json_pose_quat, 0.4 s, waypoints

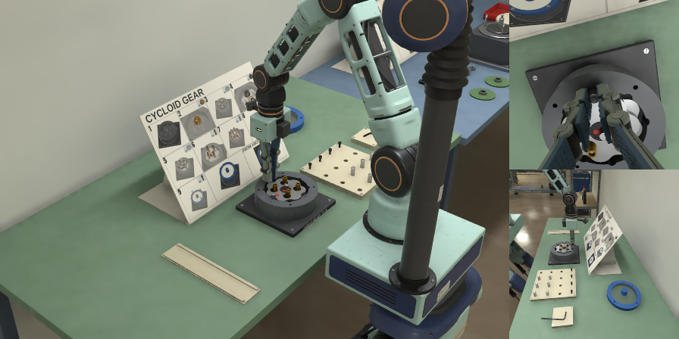R 454 -91 68, 0 0 -100, 4 -100 0, 11. Base. Camera -492 1080 1064, 54 -64 -55, -76 -65 0
{"arm": {"position": [0.454, -0.091, 0.068], "rotation": [0.000, 1.000, 0.020, -0.002], "gripper": 0.011}, "base": [0.000, 0.000, 0.000]}

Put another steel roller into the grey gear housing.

{"arm": {"position": [0.454, -0.091, 0.066], "rotation": [0.001, 1.000, 0.020, -0.001], "gripper": 0.025}}
